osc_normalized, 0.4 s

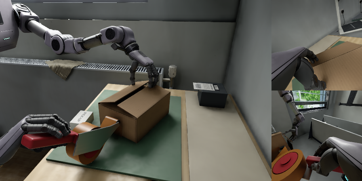R 647 -373 884, 83 43 -34, 11 48 87, 16, tips 15 29 124, 22 60 125, 5 60 125, -12 60 121, -30 58 109. L 762 14 870, 3 -24 -97, -96 27 -10, 69, tips 16 -7 124, 24 -90 126, 5 -92 125, -15 -93 121, -36 -86 110. Base. Camera 907 -684 1182, -21 87 -44, 97 24 0

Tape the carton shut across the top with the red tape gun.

[0.000, 0.000, 0.000, 0.000, 0.000, 0.000, 0.98, 0.000, 0.000, 0.000, 0.000, 0.000, 0.000, 0.000, 0.000, 0.000, 0.000, 0.000, 0.000, 0.000, 0.000, 0.000, -0.018, 0.008, -0.063, 0.009, 0.036, 0.032, -0.51, 0.006, 0.014, 0.000, 0.000, 0.000, -0.008, 0.000, -0.020, 0.006, 0.000, 0.000, 0.000, -0.009, -0.039, -0.012, 0.000, 0.000, 0.000]
